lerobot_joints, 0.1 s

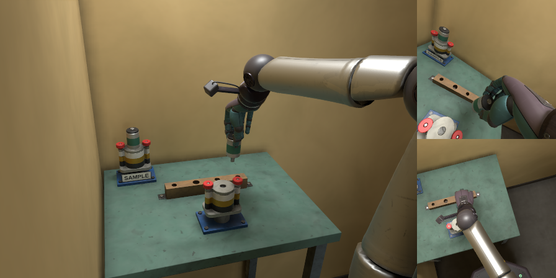R joints 60 8 65 96 -24 46 28, 544 -22 203, 1 0 -100, 97 -26 1, 30, tips 15 27 124, 21 71 125, 4 71 125, -12 64 122, -28 66 109. Torso joints 554. Base. Camera -135 406 585, 80 -42 -43, -45 -89 2
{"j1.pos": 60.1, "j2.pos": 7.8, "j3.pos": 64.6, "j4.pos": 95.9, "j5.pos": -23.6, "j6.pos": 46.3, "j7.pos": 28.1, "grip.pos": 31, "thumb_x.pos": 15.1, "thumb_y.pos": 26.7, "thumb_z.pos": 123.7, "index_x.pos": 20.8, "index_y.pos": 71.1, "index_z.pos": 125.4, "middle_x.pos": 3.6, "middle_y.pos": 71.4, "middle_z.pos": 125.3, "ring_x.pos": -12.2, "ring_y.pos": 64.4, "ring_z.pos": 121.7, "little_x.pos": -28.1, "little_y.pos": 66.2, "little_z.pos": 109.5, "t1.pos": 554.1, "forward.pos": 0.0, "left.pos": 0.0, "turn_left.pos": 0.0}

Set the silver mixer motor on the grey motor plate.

{"j1.pos": 58.9, "j2.pos": -8.4, "j3.pos": 60.5, "j4.pos": 104.3, "j5.pos": -5.0, "j6.pos": 44.5, "j7.pos": 21.0, "grip.pos": 15, "thumb_x.pos": 18.3, "thumb_y.pos": 56.4, "thumb_z.pos": 112.6, "index_x.pos": 20.0, "index_y.pos": 49.2, "index_z.pos": 118.4, "middle_x.pos": 4.4, "middle_y.pos": 58.7, "middle_z.pos": 120.9, "ring_x.pos": -12.2, "ring_y.pos": 64.3, "ring_z.pos": 121.8, "little_x.pos": -28.0, "little_y.pos": 66.0, "little_z.pos": 109.4, "t1.pos": 553.9, "forward.pos": 0.0, "left.pos": 0.0, "turn_left.pos": 0.0}
